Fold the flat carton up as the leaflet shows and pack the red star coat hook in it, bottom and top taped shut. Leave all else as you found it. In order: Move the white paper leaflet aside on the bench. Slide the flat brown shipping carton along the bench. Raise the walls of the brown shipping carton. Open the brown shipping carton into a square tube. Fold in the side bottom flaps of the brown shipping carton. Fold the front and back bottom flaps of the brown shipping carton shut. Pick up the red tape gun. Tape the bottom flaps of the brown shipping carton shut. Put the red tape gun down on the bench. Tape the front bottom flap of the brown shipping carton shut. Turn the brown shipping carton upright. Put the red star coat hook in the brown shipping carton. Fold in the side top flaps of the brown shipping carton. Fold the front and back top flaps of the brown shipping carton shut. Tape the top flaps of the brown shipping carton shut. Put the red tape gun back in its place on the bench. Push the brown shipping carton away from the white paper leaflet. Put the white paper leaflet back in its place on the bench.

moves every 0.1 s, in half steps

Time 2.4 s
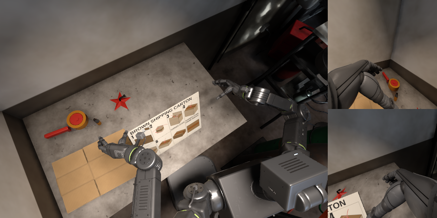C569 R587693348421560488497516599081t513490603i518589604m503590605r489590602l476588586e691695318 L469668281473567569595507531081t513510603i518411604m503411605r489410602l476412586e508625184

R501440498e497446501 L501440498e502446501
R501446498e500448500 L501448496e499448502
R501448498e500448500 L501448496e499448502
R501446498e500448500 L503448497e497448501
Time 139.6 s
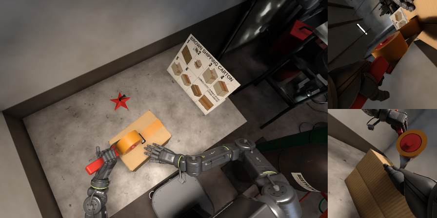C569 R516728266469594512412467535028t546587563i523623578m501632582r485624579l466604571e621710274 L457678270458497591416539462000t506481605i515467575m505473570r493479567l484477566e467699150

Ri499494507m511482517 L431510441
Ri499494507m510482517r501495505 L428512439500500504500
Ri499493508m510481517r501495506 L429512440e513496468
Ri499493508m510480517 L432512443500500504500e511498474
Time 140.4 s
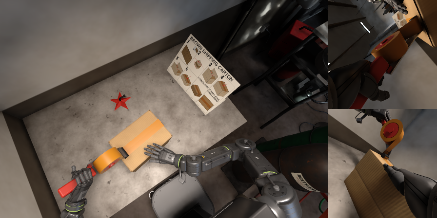C569 R516728265468594512412466535026t546587563i523621580m504630584r485623580l466603571e621710274 L438680253458496591417543464000t506481605i515467576m505473570r493479567l484477566e471699141

Ri498492508m509479518r500493507 L470516477515502488500
Ri498492508m509478518r500493507 L479512485517502487500
Ri498492508 L486506492517502487500
Rr501493507 L493502496514502490500
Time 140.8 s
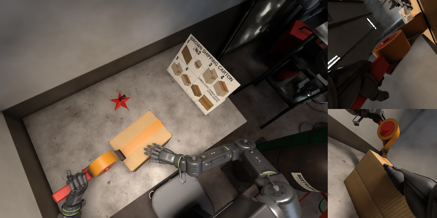C569 R516728265468594512413466534025t546587563i523621581m504630585r485622581l466603571e621710274 L433682249459490591421554470000t505481605i515468575m505473570r493479567l484476566e475704144

Rr501493508 L497500498509500494500t497496499
Lt499495499
Rm508478517
Rr500494507 L499500502500500500500
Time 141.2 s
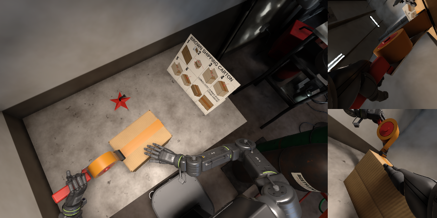C569 R516728266468594513413466534025t546587563i523620581m504629585r485622582l466603571e621710274 L433682249458488590423557472000t504480605i514468574m505473570r493479567l484476566e476706145

Rr500494506 L499500502
Ri498493508
L487506490502500497500
L461520469506498490500
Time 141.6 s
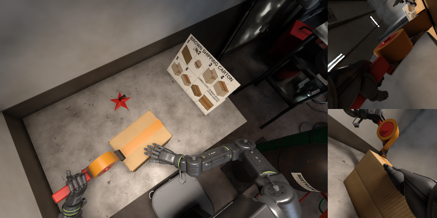C569 R516727265468594513413465534025t546587563i523620582m504628586r485621583l466603571e621710274 L433682249459487590423557473000t504480604i514468574m505473570r493479567l484476566e476706145

Ri498494507 L446540457511496486500
Ri498495506r501495505 L452564463513496482500
Ri498494506r501495504 L472572480515498483500
Rr501495504 L492562497512498484500t502495500
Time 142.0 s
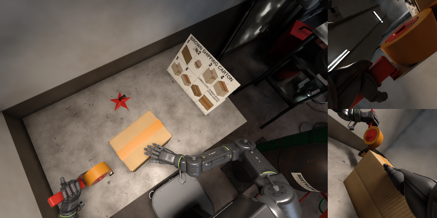C569 R516727265468594513413465534024t546587563i522620582m504628586r485621583l466603571e622710274 L425691242456485589428565476000t502481604i514469573m505473569r493479567l484475567e479709147

Rm508480516r501495504 L503540507515500483500
Ri498496504r501495503 L503518507520502479500
Ri498494505r501496502 L500504507527502475500
Ri498494505r501497502 L499498506530502471500
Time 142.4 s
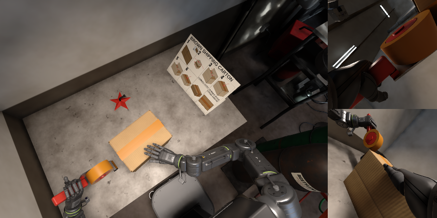C569 R516728265468594513413465534025t546587563i522621581m504629585r485621582l466603571e621710274 L425695243455480587435574484000t503481604i514469573m505473569r493479567l484475567e483714153

Ri498493506r501495503 L497498505532504471500
Rr501498501 L497500505532504471500
Ri498492507 L495502504534504472500
Rr500500501 L495502504534502472500
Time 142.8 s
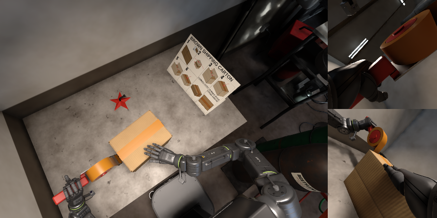C569 R516728265468594512413466534025t546587563i522620581m504629585r485621580l466603571e621710274 L425695244454472584445584498000t503481604i514469573m505473569r493479567l484475567e487718160

Ri498493507r500496505 L496502502529502476500
Ri498493508 L498506503
L500506504509500489500t503494500
Rm508478517r501498503
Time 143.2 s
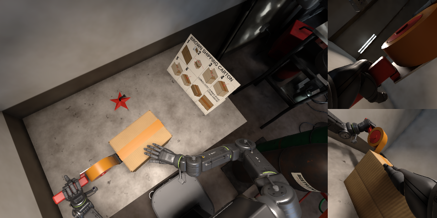C569 R516728265468594512413466534025t546587563i522620581m504629585r485621581l466603571e622710274 L424696244452465581454588510000t501482604i514469573m505473569r493478568l484474568e489719165

Lt504494500
Ri499493507 L504500505
Rm508478518r501497504
Rr501496505
L502502504504498493500
Rr501495505 L499514494508494484500
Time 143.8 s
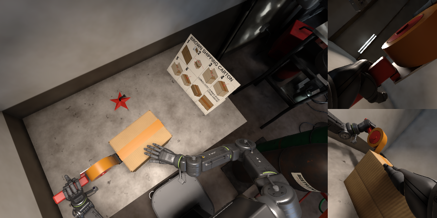C569 R516728265468594512413466534025t546587563i522620581m504629585r485622582l466603571e622710274 L424696244452466581454588510000t502481604i514469573m505473569r493478567l484474568e489719165

Rr501495505 L496526488510490476500
L497520486511490474500
Rm507477518r501495505 L500500493510494480500
Rr501495506 L501484498509498485500
